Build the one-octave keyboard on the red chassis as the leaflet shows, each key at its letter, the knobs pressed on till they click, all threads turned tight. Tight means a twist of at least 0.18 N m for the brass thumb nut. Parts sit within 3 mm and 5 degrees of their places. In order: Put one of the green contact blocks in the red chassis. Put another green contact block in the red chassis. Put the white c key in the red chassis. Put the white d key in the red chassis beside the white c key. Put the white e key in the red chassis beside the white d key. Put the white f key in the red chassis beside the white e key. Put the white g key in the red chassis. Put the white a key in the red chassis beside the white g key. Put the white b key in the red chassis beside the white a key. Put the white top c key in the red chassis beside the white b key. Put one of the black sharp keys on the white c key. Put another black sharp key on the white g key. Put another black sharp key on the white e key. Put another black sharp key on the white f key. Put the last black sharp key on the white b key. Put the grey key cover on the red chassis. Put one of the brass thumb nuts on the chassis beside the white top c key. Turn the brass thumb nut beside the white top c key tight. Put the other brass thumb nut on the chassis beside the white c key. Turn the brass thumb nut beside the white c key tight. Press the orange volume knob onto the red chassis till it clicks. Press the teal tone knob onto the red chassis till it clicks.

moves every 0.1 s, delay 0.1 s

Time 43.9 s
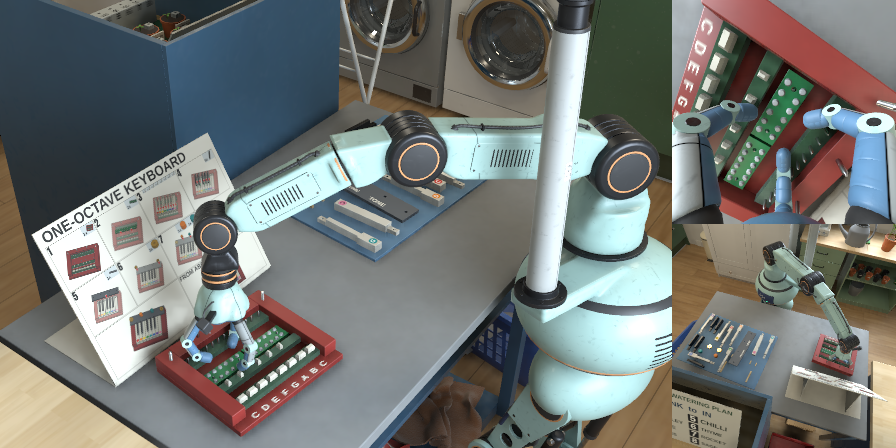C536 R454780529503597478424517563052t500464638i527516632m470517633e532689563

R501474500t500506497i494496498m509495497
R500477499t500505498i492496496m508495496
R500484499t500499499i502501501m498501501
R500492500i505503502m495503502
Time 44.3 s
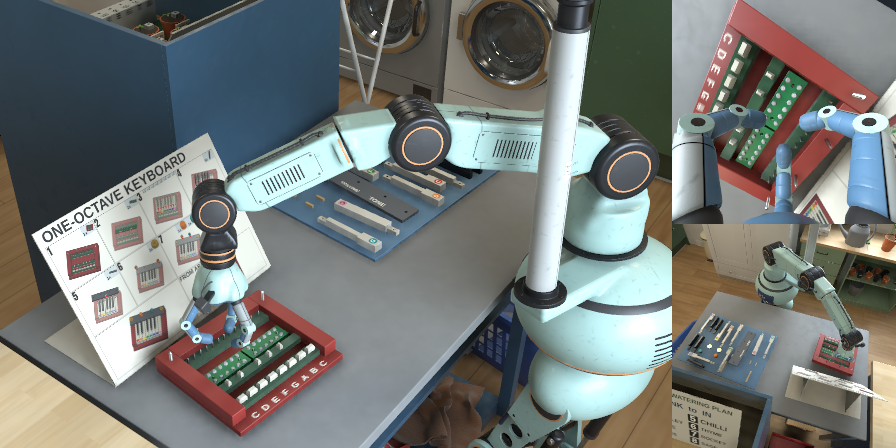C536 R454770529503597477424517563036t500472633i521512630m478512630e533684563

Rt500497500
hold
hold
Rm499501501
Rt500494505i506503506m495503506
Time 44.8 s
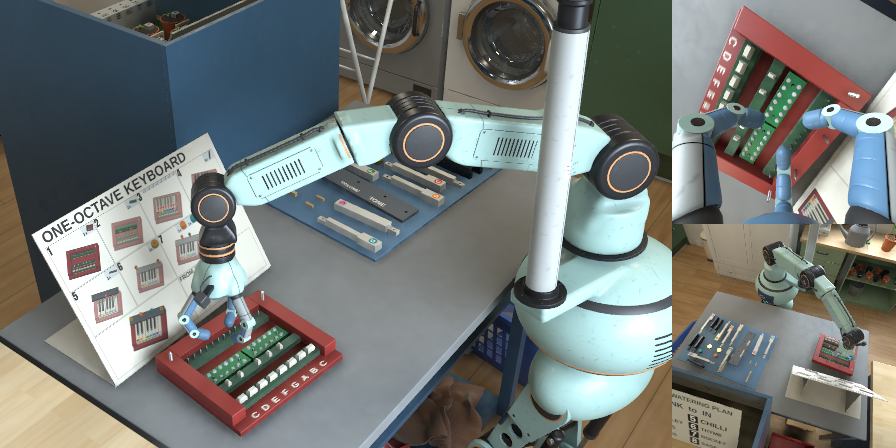C536 R454768529503597477424517563047t500468633i527515632m473516632e533683563

Rt500483512i519511514m481511514
Rt500465514i530517514m471517514
Rt500457508i533519508m467519508
hold
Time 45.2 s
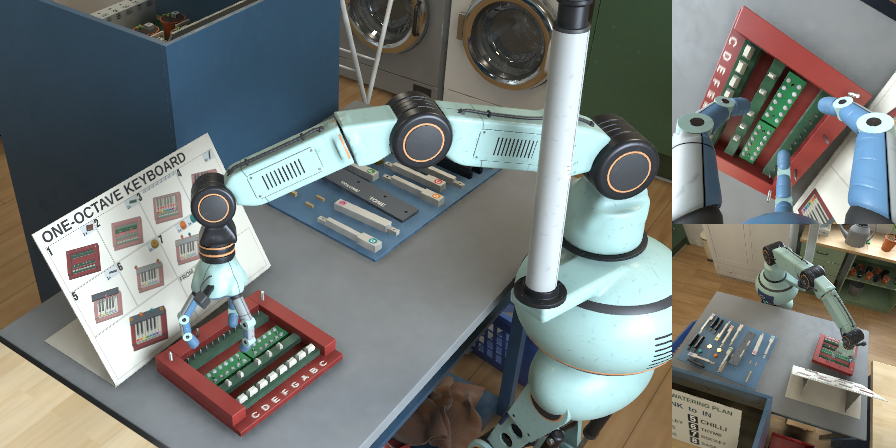C536 R454768529503597477424517563113t500434648i555532648m445532648e533683563

hold
Rt500495499i508505499m492505499
Rt500498499
hold
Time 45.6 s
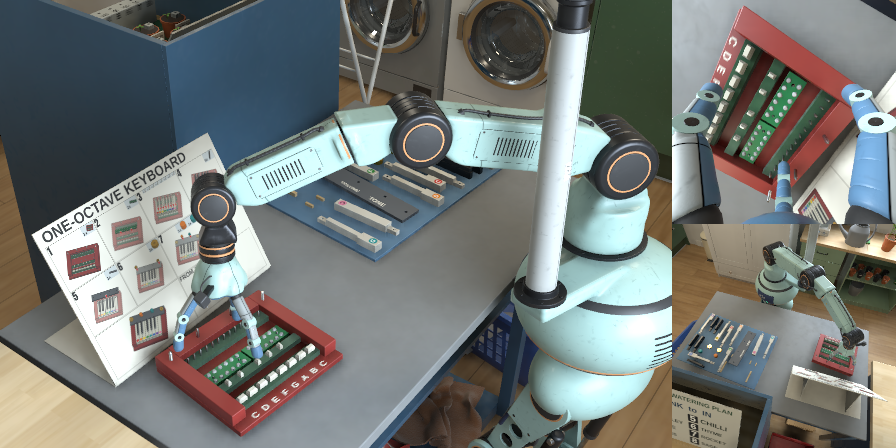C536 R454768529503597477424517563142t500418647i570541647m430541647e533683563

Rt500506500i495497500m505497500
R501497503500499500500t500515500i489494500m511494500
R504493508501498500500t500513500
R509492521501495501500t500509500i492495499m508495499
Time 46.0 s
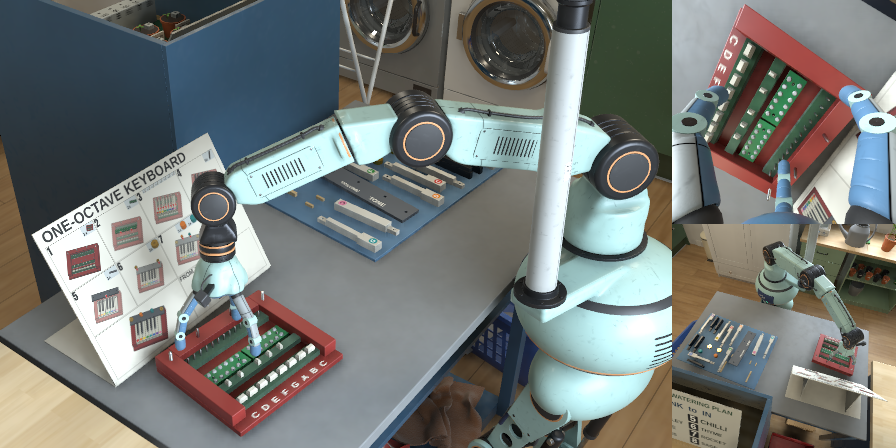C536 R455767530504597478423517562125t500431647i561536647m439536647e534681564

R514494533501491502500t500505500i491495499m509495499
R520497545501488503500t500504500i491494500m509494500
R523499551502486503500t500504500i490494500m510494500
R525499553502486503500t500506500i489494500m511494500
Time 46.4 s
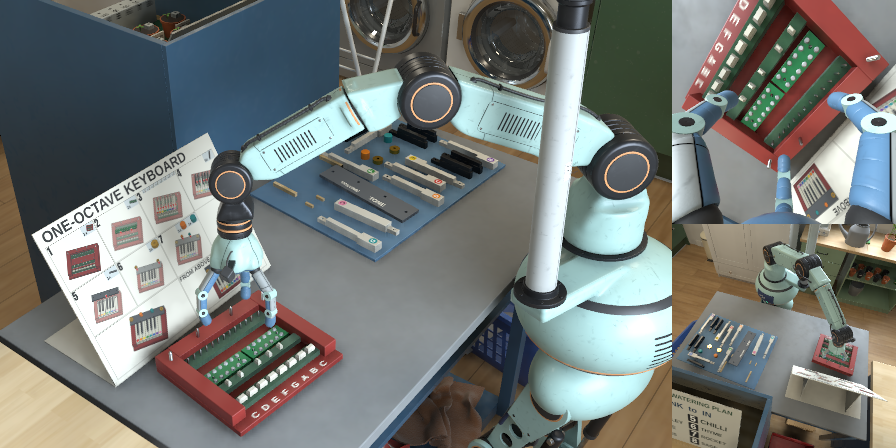C536 R463766548503598480413512548105t500437647i551529647m449529647e538666573

R526500554502485503500t500507500i490494500m510494500
R526500555502485502500t500508500i490494500m510494500
R526500554502485502500t500508500i490494500m510494500
R527500553503485502500t500509500i490494500m510494500
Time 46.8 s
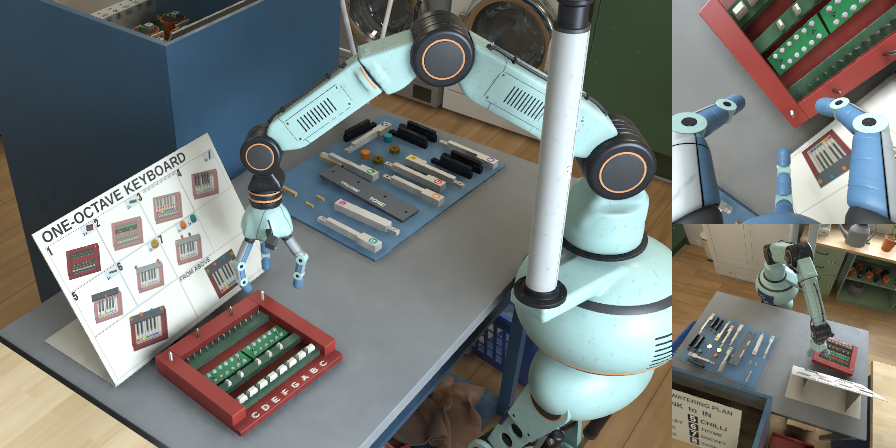C536 R474766572502598483404507528080t500446647i539522647m461522647e545654585

R528500552503486502500t500509500i489494500m510494500
R528500551502486502500t500511500i489494500m511494500
R528500552502485502500t500512500i489494500m511494500
R528500552503485502500t500512500i489494500m511494500
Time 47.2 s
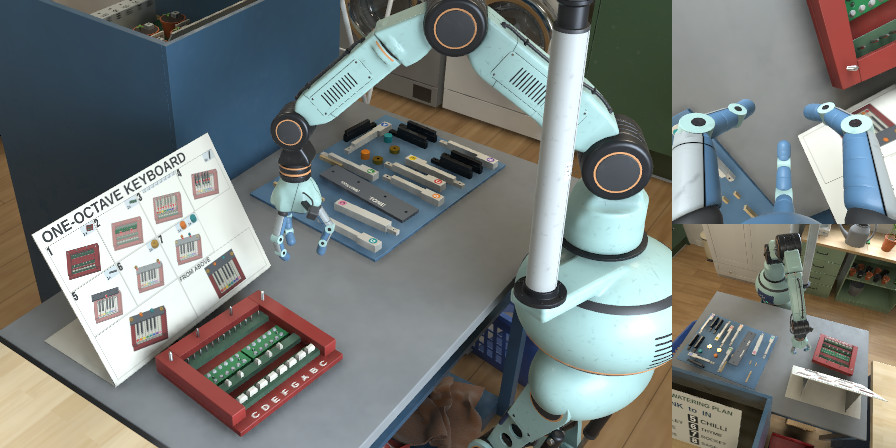C536 R486766595501599486400502506052t500459647i526515647m473515647e552647596

R529500551503486501500t500513500i495497500m505497500
R530500551503485501500t500513500i495497500m505497500
R531500551503485502500t500512500
R531500551502485502500t500502499i493496498m506496498
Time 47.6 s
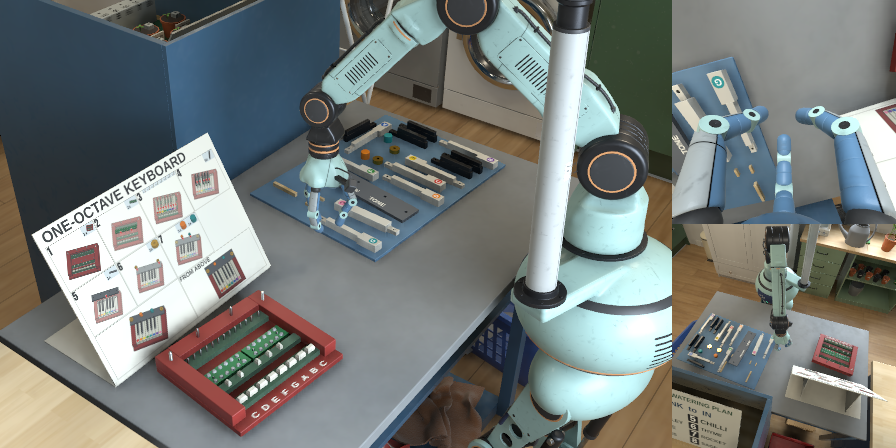C536 R499766617501599490401499484031t500475647i519511647m480511647e559642606

R531500550502486501500t500504500i499499500m501499500
R531500549503486500500t500504499i496498499m504498499
R532500549503485501500t500504500i502501501m499501501
R533500550503485501500t500501500
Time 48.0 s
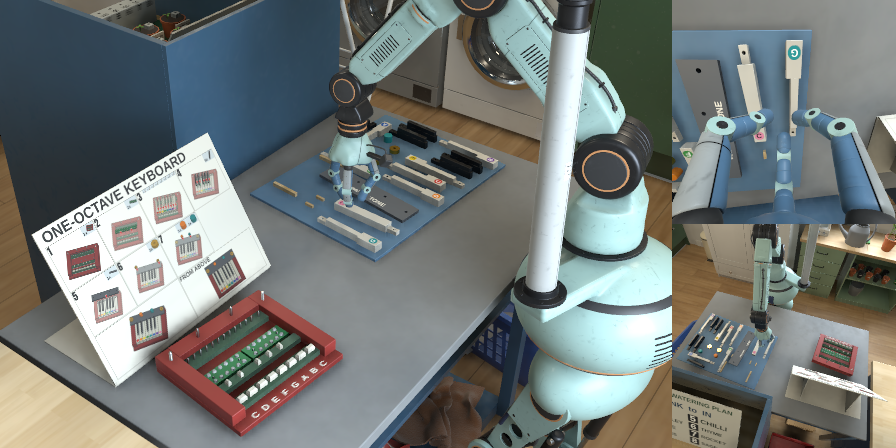C536 R513766639500600492407497463023t500479646i516509646m484509646e566639616

R534500549503485501500
R534500548503485500500
R534500548503485500500
R535500549503485500500
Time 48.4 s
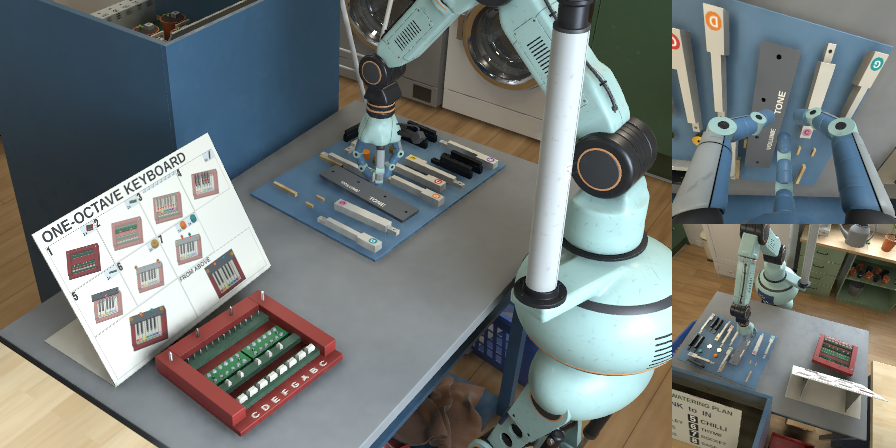C536 R528766660500600496418498443026t500479647i518510647m482510647e574639625

R535502547503486500500
R534509544502486500500
R529516538502488500500
R521522527502491500500
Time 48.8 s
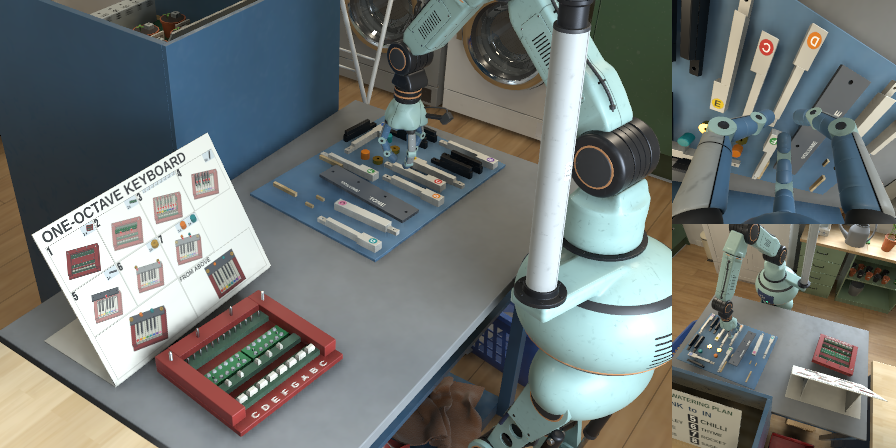C536 R543769679500600498431499427026t500479647i518510647m482510647e580642635

R511524515502495500500
R504518507
R501510502
R500504500
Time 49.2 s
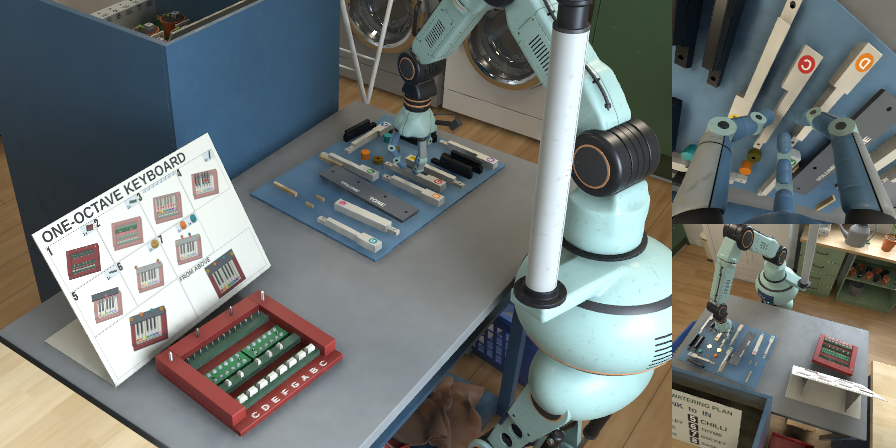C536 R546777683500600500435500424026t500479647i518510647m482510647e580646639

hold
hold
R500502499
R500504499500500499500
R499505499
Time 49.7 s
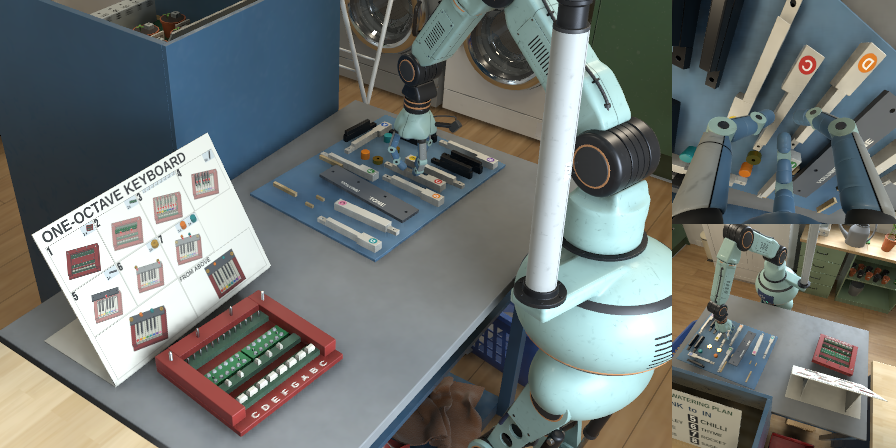C536 R546778683500600500435500424026t500479647i518510647m482510647e579647640

R499504500
R500504500
R501504500
hold
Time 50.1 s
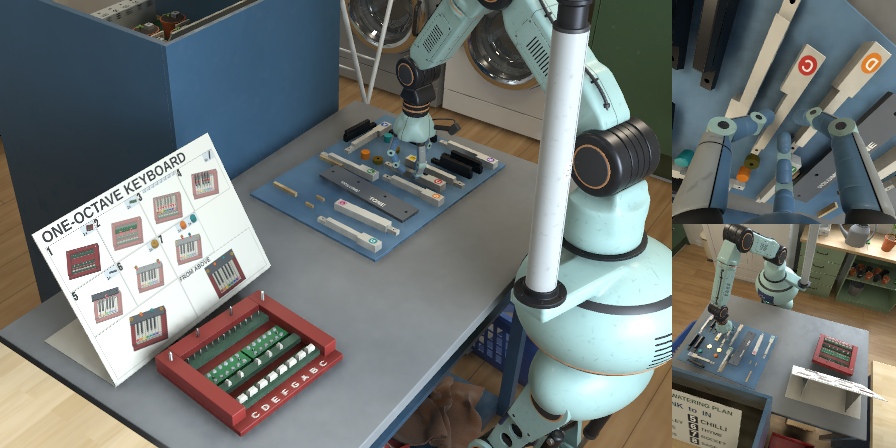C536 R546780683501600500435500424026t500479647i518510647m482510647e578648640

hold
Rt500505500i495497500m505497500
hold
Rt500505500i495497500m505497500
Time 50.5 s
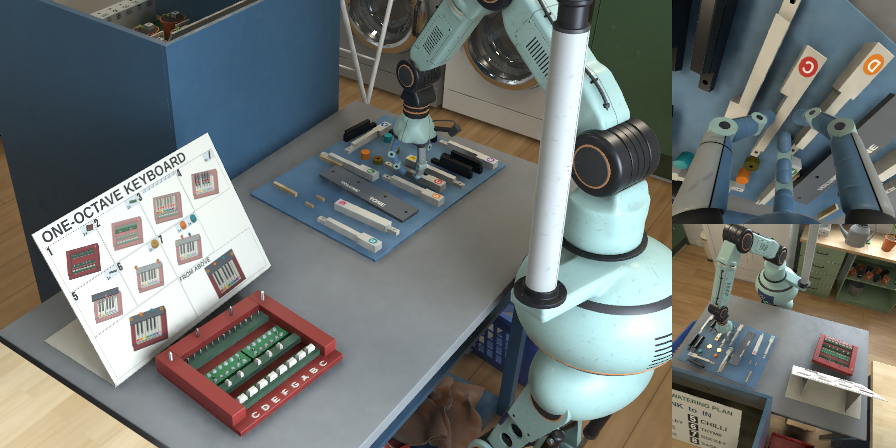C536 R546780683501600500435500424019t500482647i515509647m485509647e578648640

Rt500505500i495497500m505497500
Rt500500499i495497500m505497500
Rt500499499i494497499m506496499
Ri494496499m506496499
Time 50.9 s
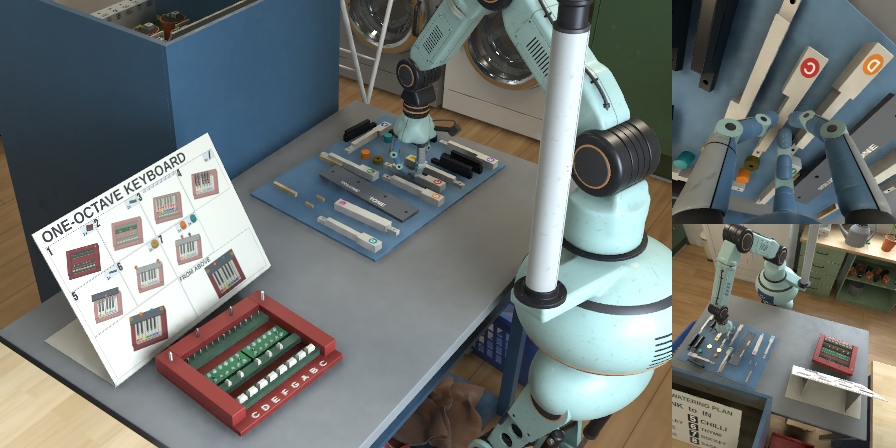C536 R546780683501600500435500424011t500483646i510506647m490506648e579648640

Ri494496499m506496499
Rm505497499
Rt500504498i495496496m506496496
R500500500t500506498i493496495m507496495
R500497500t500507498i492496495m507496495
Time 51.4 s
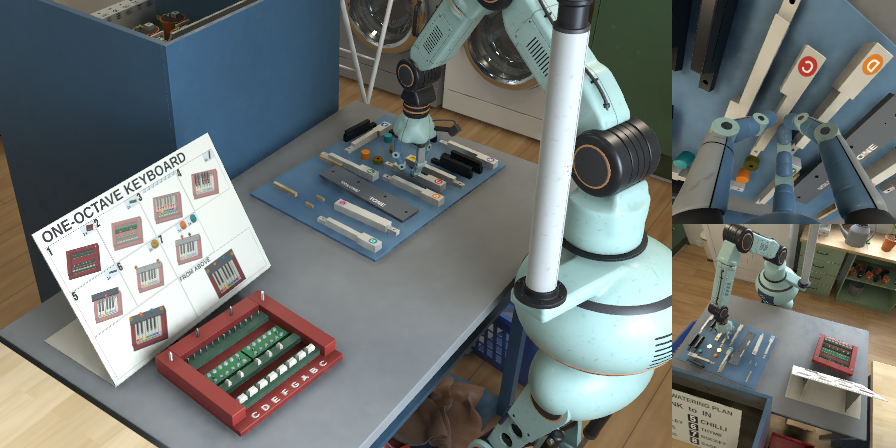C536 R546780683501600500435500424005t500483646i507503647m494503647e579648640

R500492500i492496495m508496495
R500484500t500505498i491496495m509496495
R500478500t500506497i490495494m510495494
R500476500t500507496i489495493m511495493
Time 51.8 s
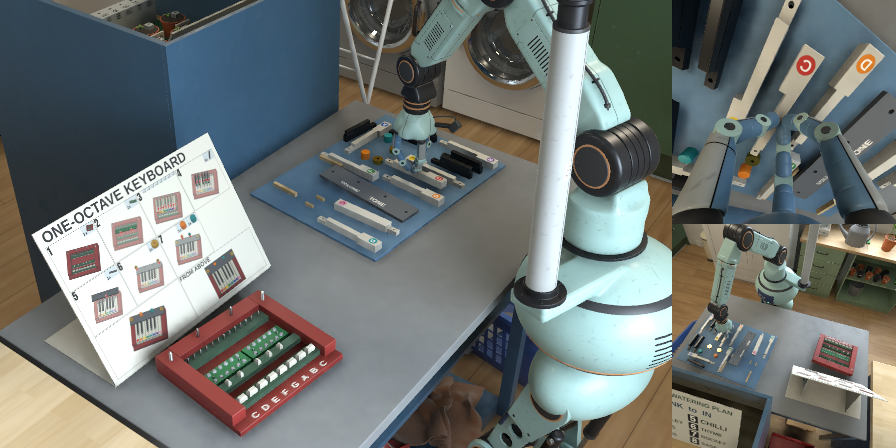C536 R546775683501600500435500424002t500485646i506502646m494502646e580644638

R500477500t500508496i488494492m512494492
R500482500t500509496i487493492m513493492
R500489500i486493491m514493491
R499495500t500511495i485492490m515492490
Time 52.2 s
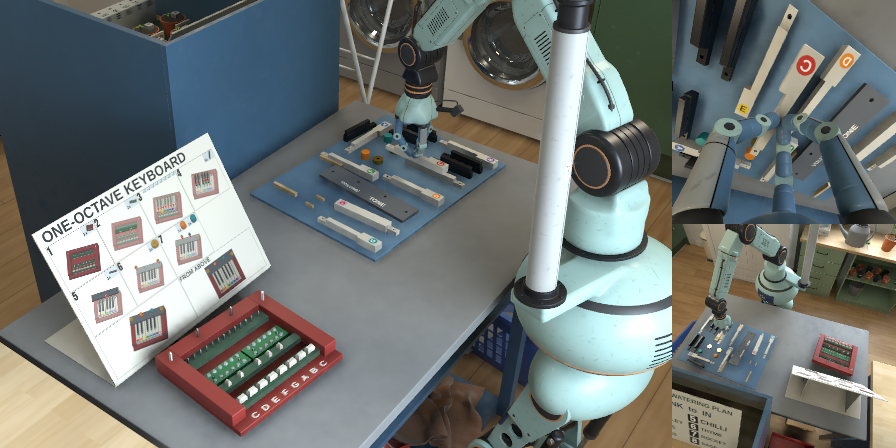C536 R546766683501600500435500424002t500485646i506502646m495502646e583640635

Ri484492490
R500500500
hold
hold
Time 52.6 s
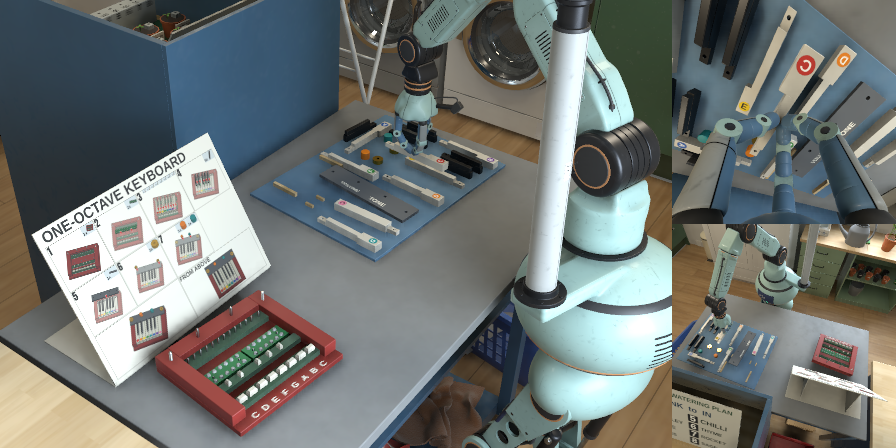C536 R546765683501600500435500424002t500485646i506502646m495502646e583640634

B498505506
B493513517
B489521527
B486526534
